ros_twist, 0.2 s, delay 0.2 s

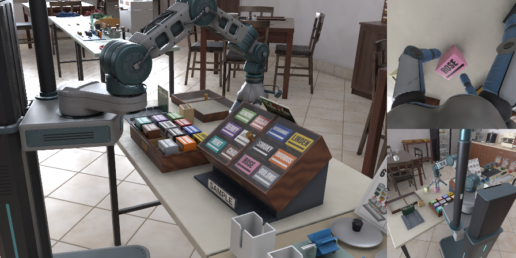R 628 94 71, 0 0 -100, -100 5 0, 72, tips 0 -45 158, 124 0 137, 0 45 158, -126 0 136. Base. Camera 173 -1215 594, 17 91 -37, 98 -18 1

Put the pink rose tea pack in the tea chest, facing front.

twist: {linear: {x: 0.000, y: 0.000, z: 0.000}, angular: {x: 0.00, y: 0.00, z: 0.00}}
gripper: {position: 0.054}
thumb: {thumb_x: 0.000, thumb_y: 0.033, thumb_z: 0.003}
index: {index_x: 0.000, index_y: 0.000, index_z: 0.000}
middle: {middle_x: 0.000, middle_y: -0.012, middle_z: 0.003}
ring: {ring_x: 0.000, ring_y: 0.000, ring_z: 0.000}
cmd_vel: {linear: {x: 0.000, y: 0.000}, angular: {z: 0.00}}
